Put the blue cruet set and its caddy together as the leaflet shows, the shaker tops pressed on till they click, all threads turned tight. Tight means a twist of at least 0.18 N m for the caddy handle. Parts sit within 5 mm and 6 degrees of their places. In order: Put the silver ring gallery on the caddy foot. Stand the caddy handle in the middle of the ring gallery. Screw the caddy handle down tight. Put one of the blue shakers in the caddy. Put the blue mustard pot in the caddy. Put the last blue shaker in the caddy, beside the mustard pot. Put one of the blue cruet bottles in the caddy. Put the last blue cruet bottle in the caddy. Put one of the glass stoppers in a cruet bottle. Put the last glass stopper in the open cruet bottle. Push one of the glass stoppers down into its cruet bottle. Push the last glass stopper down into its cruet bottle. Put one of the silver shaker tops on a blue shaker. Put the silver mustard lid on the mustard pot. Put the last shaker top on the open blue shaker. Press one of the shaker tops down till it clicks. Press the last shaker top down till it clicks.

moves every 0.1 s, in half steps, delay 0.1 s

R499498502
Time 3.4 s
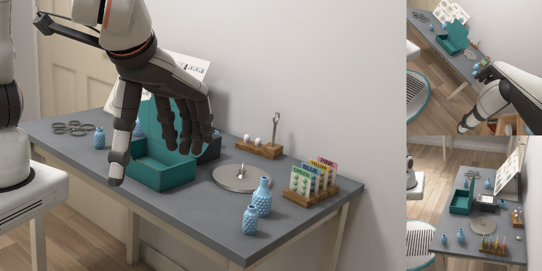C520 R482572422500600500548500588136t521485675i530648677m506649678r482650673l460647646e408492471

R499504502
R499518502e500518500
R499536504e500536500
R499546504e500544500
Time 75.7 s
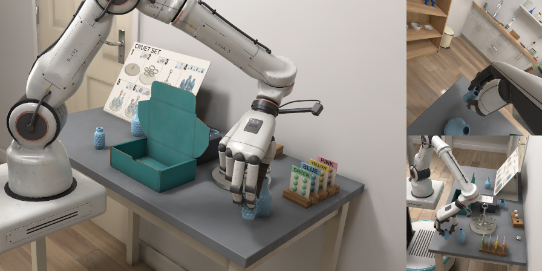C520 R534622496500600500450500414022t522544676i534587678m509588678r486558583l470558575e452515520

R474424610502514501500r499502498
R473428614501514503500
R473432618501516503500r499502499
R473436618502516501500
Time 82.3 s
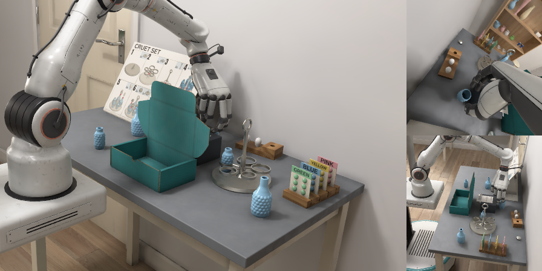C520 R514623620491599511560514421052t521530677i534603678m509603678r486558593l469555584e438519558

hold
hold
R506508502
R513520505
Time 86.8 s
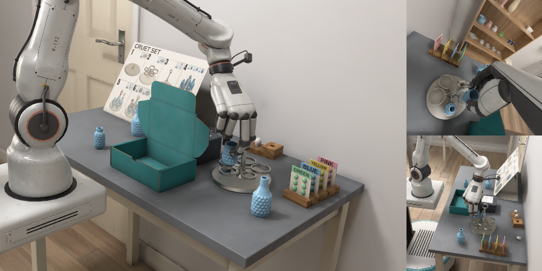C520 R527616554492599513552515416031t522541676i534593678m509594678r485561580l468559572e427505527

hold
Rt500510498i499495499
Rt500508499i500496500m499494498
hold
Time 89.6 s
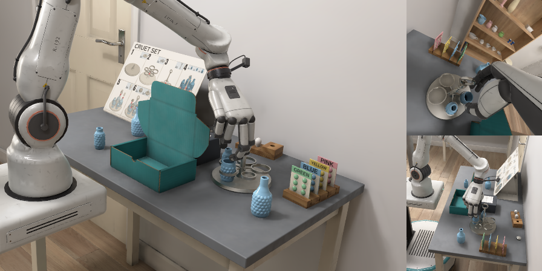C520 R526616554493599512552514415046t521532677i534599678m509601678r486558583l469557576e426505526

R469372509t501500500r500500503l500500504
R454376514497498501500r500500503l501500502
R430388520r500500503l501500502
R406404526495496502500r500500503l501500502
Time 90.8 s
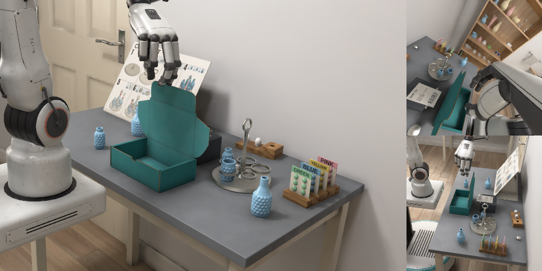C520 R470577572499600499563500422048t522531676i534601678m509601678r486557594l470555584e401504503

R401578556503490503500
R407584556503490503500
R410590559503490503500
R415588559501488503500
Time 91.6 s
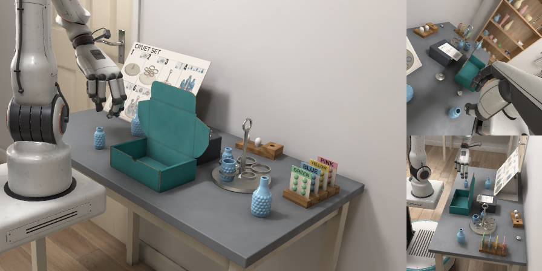C520 R431611596501600499574499433048t522531676i534601678m509601678r486557594l470555584e407503522

R477538515
R491528505
R500516500
hold
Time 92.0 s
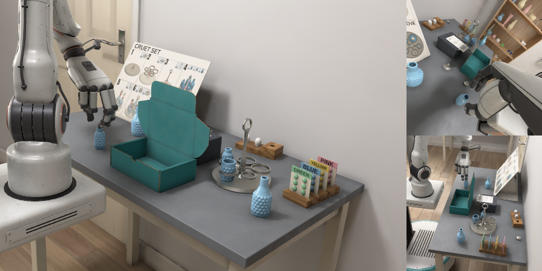C520 R425620601501600499576499435048t522531676i534601678m509601678r486557594l470555584e406504530

hold
hold
hold
hold
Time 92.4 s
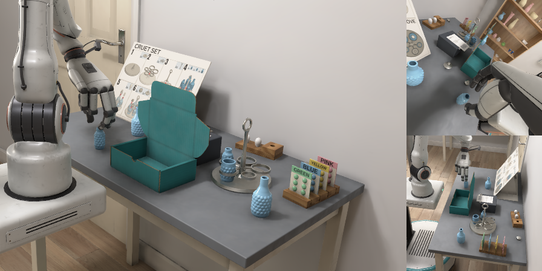C520 R425621601500600500576500435048t522531676i534601678m509601678r486557594l470555584e406504530

hold
R503500497
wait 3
R504512506i500501500
R508526512t500511499i499496500m500495499r500500499l500500499
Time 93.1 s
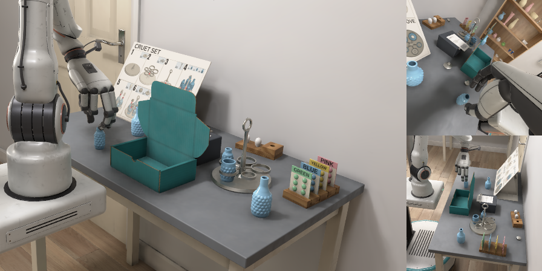C520 R426621601500600500576500435048t522531676i534601678m509601678r486557594l470555584e406504530

R507538509t500502500i500499500m500498500r500500501l500500501
R504540501t500508499i499496500m500496499r500500499l500500499
R501534498t500496501i500500501m500501501r500500501l500500501
R501524498
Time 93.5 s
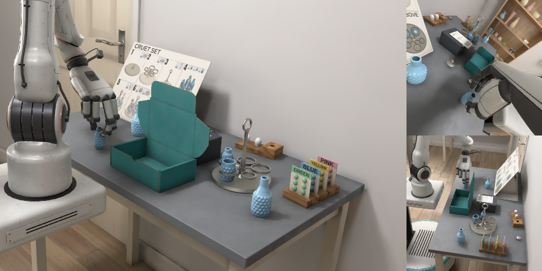C520 R427629602500600499576500435040t522537676i533599678m509598677r486557594l470555585e406505536

hold
Rt500499500l501500500
R501498498
hold
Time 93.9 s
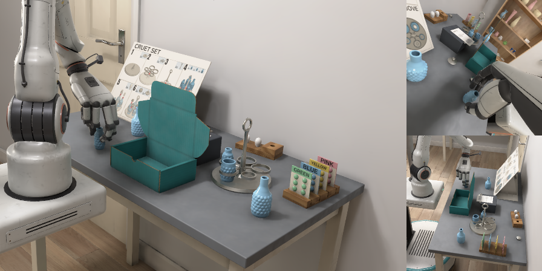C520 R427632602500600500576500435044t522534677i533599679m509599678r486557594l469555585e405505538

Rt500503500i500495500m500497500
Rt500505500i500493500m500495500
Rt500505500i500493500m500495500
Rt500504500i500493500m500495500
Rt500504500i500493500m500495500
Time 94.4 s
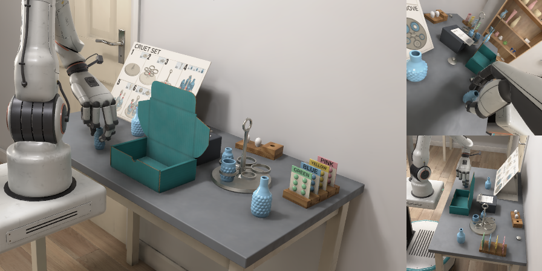C520 R426632602500600500576500435034t522538677i533593679m509594678r486557594l470555585e405505538

Rt499504500i500493499m500495500
Rt499504500i500493499m500495500
Rt500499500i500498500m500495500
Rt500502500i500498500m500499500
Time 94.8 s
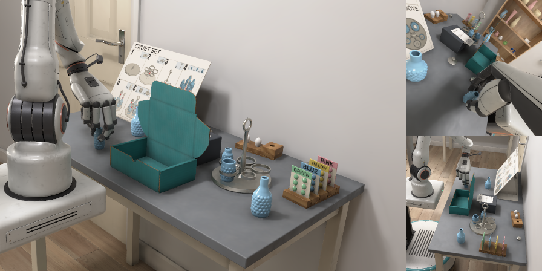C520 R427632602500600500576500435024t521541677i534586678m509588678r486557594l470555585e405505538

Rt501506499i499497499m500499499r500500499l500500499
Rt501511497i499495498m500498498r500500496l500500496
Ri499496498l501500496
Ri499495499m500496499r500500496l501501496
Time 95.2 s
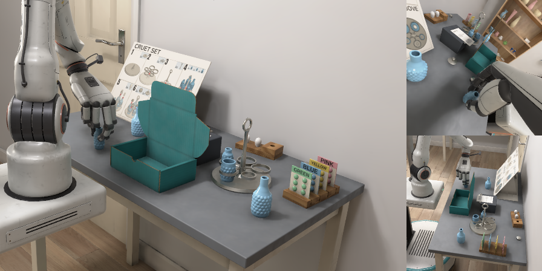C520 R427632602500600500576500435023t521542677i534585679m509588678r486557593l470555583e405505538

Rt500508499r500500496l501501496
R503496499r500500496
R503478499i499494498r500501496l500501497
R503456499500498500500t501509498r500501496l500501497
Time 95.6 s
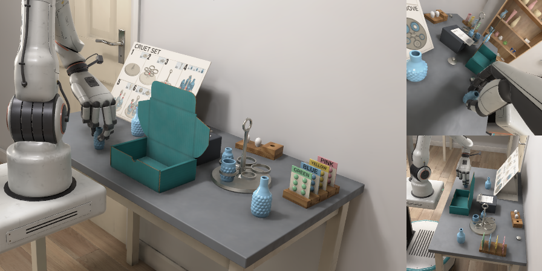C520 R427632602500600500576500435022t521542677i534585679m509587678r486557587l470556578e405505538

R505430498
R510410495500498500500r499501497l500501497
R526392495500494500500t501510497m500495498r499501497
R541380494500488500500t501511497i499494498r499501497l500501498
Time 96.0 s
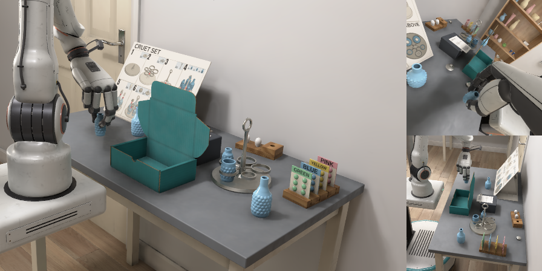C520 R428618602500600500577500436022t521542677i534585678m509587678r486558583l470558575e406504529

R559380493500484500500t501512497r500502498l500501498
R573388490499480497500
R590396490499474497500r500502499
R601410488499470497500
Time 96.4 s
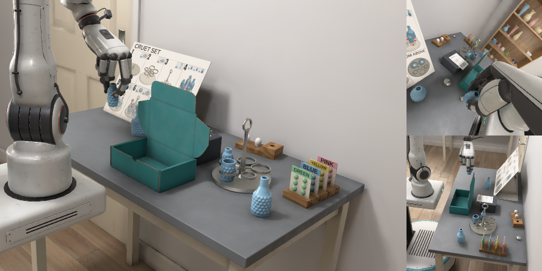C520 R440592601499600500584501446022t521543677i534585678m509587678r486560580l469559572e408503514

R615420487499468497500
R620430485500466496500
R624440484501464496500
R627446483501462496500
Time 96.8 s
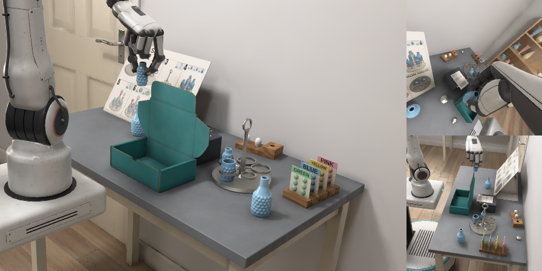C520 R463575599498600499595502467022t521543677i534585678m509587678r486561579l469559572e405503505

R629456482502460494500
R633462479502460494500
R634466477502460494500
R636472476502460494500
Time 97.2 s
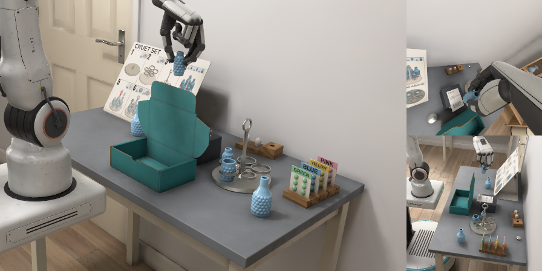C520 R490565595497600499600503497022t521543677i534585678m509587678r486561579l469559572e401503506

R633478473502460494500
R627486472502460494500
R624492469502462494500
R619502465502464494500
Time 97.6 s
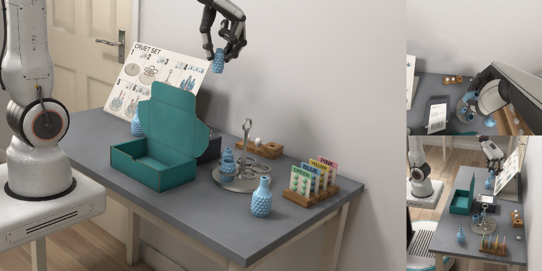C520 R518561590497600499596503528022t521543677i534585678m509587678r486561579l469559572e407503515

R614514461504464495500
R611526458504466495500
R607548447501470496500
R592572441501474496500
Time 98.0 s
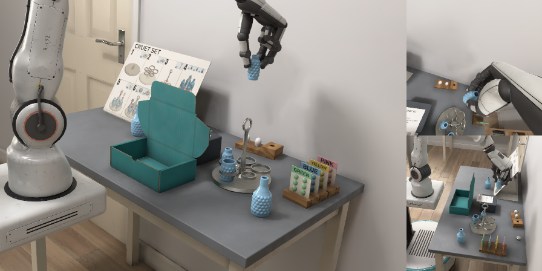C520 R543563582499600499585502553022t521543677i534585678m509587678r486561579l469559572e423504522

R553594437503478497500
R515610433503484497500
R483616433501488496500
R463614436501488498500
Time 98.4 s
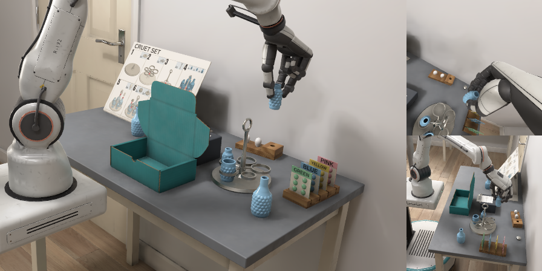C520 R556579571499600499575501566022t521543677i534585678m509587678r486561579l469559572e434507522

R451608438500488500500
R450598442500490500500
R453586449500492500500
R461568461500492500500t501510498
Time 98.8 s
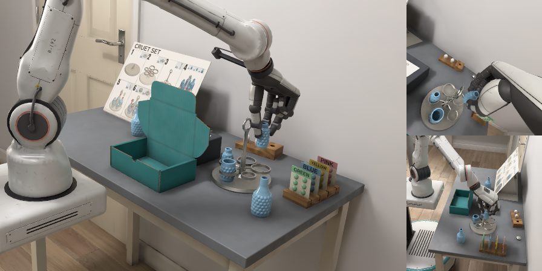C520 R547607556500600500568500573022t521543677i534585678m509587678r486561579l469559572e431506518

R473548475t502511497
R486532486t501510498
R493514495497498501500t501509498i499495498m500496498
R496504499
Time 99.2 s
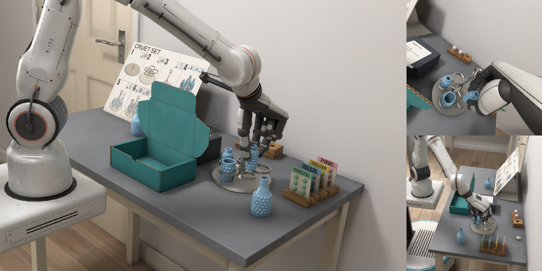C520 R541618549500600501565499576022t521543677i534585678m509587678r486561579l469559572e432506517

Ri499495499
hold
hold
hold
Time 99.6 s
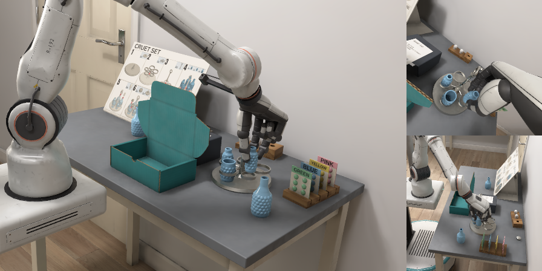C520 R540619549500600500565500576022t521542677i534585679m509587678r486561579l469559572e432506517

R497498501
hold
R497498501
hold
hold
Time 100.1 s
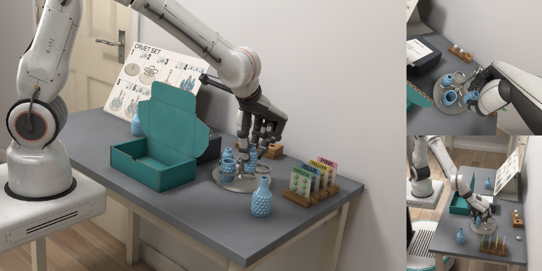C520 R540619549500600500565500576022t521542677i534585679m509587678r486561579l469559572e432506517

hold
R496514499
R494532498
R494542498
R499538497
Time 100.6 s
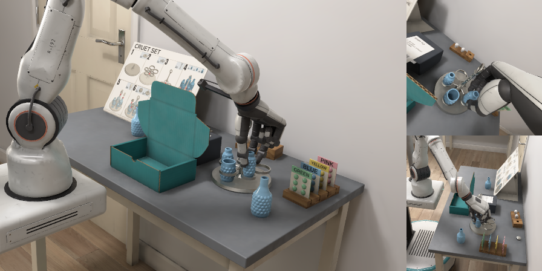C520 R539624549500600499565501576022t521542677i534585679m509587678r486561579l469559572e433506517

R498532499
R496522499
R496510500
hold
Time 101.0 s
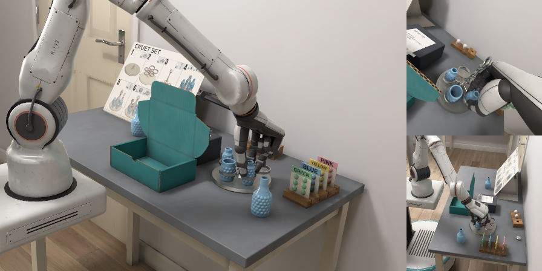C520 R539630549500600500565500576022t521543677i534584679m509587678r486561579l469559572e437507517

Rt501510498
Rt502511498i499494498m499495499
Rt501509498i499495498m500496499
R498502499t500503500i500499500m500499500
Rt500499500i500501500m500501500
R498500499t500498500i500501500m500501500
R498496499t500498500i500502500m500502500
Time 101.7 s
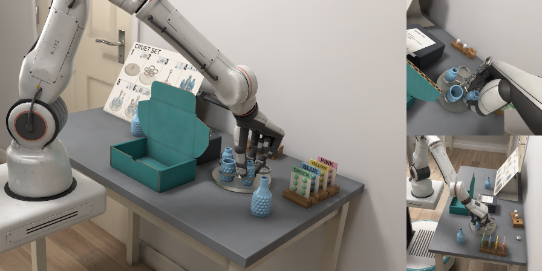C520 R539630549500600500565500576024t521541677i534585679m509588678r486561579l469559572e436507517

R498480499t500498500i500503500m500502500
R498464499t500495500i500507500m500506500r500499502l500499502
R502458490t501494500i500511500m500507500r500496505
R507460477t501497500r500497508l501497507
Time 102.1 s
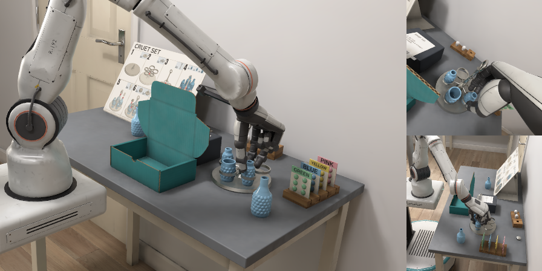C520 R539626549500600500565500576030t521539677i534589679m509591678r486560580l469559572e434507517

R512456453r500499506l501498505
R518452427i500501500r500500504l502497505
R518454404r500500503l501499506
R520460390r500500503
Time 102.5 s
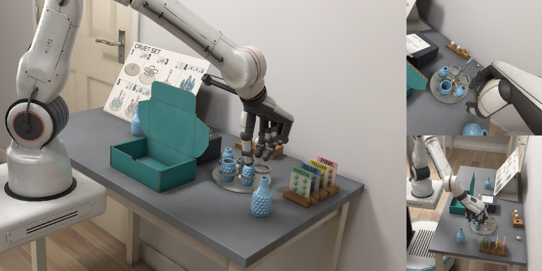C520 R543615537500600500565500576040t521536677i534598679m509597678r486557588l470555580e432506515

R518470393r500500503l500501504
R516480410r500500503
R513490434r500500503
R507498460
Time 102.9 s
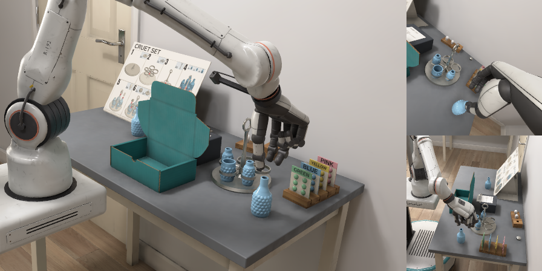C520 R547609516500600501565499576040t521536677i534598679m509597678r486557593l470556585e435507510

R503508482
R500516496
R500514500
hold
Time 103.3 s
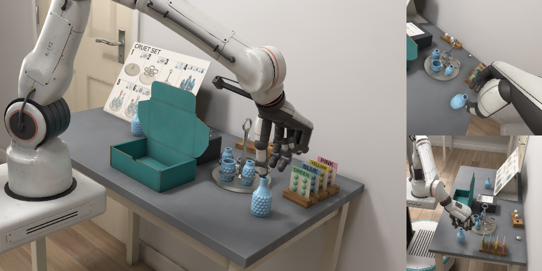C520 R547612512500600500565500576040t521536677i534598679m509597678r486557594l470556585e438508508

R497498501
hold
hold
hold
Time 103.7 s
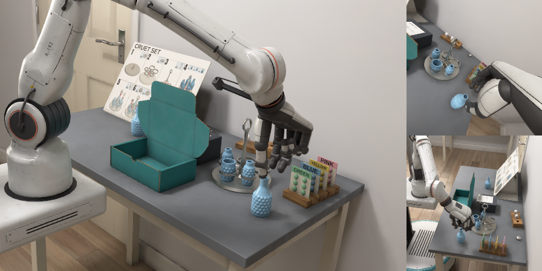C520 R547612512500600500565500576040t521536677i534598679m509597678r486557594l470556585e438508508

R492510503t500502500i500497500m500498500
R484520507
R484530507
R489532506
R494530504
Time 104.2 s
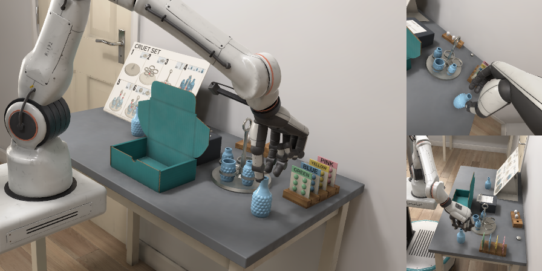C520 R545615513500600500565500576036t522537677i534595679m509595678r486557594l470556585e437508508

R497520501
R498508499
hold
hold
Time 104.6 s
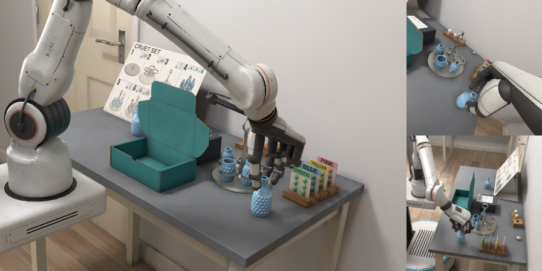C520 R544621513500600500565500576036t522537677i534595679m509595678r486557594l470556585e439509508

Rt500504500i500495500m500497500
Rt500506500i500493500m500494500
Rt500506500i500493500
Rt500506499i500492499m500494499
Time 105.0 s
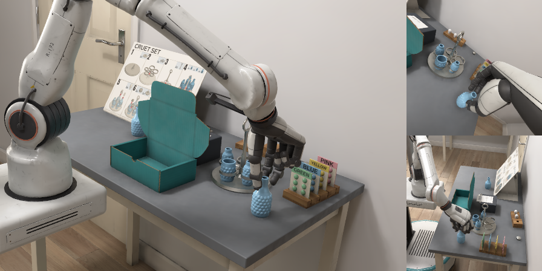C520 R544621513500600500565500576027t522542677i534589679m509591678r486557594l470556585e439509508

Rt500506499i500493499m500494499
Ri500493500m500495500
Rt500503500i500495500m500496500
Rt499503500i499499499m500496500
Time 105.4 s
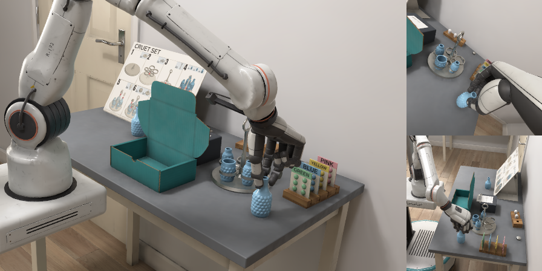C520 R544621513500600500565500576013t522548676i534581679m509584678r486557594l470556585e439509508

Rt500498500i499501499m500495500
Rt500502499i499497499m500500499r500500499
Rt501507498i499494499m500499498r500500497l500500497
Rt500507498i500495499m500500499r500500496l501500496
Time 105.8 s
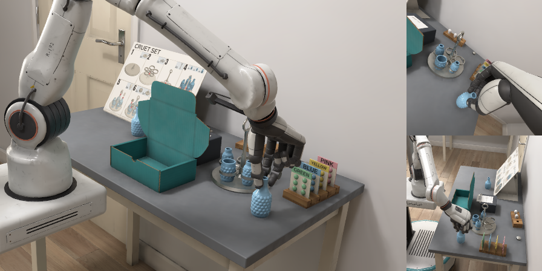C520 R544621513500600500565500576013t522547676i534580678m509582678r486557593l470556585e439509508

Rt500507498m500498499r500500496l501501496
Rr500500496l501501496
R499496502r500500496
R499484502t501506498r500501496l500501497
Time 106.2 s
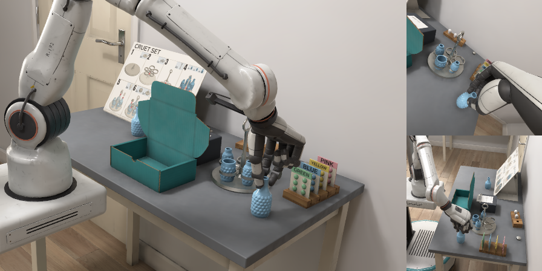C520 R544621513500600500565500576010t521549676i534579678m509583677r486557588l470557579e439509508

R500472506t502506499i499496499m500497499r500501496l500501497
R505460521t502507499r499501496l500501497
R509456542r499501496l500501497
R516448569t501508498i498495499l500501497
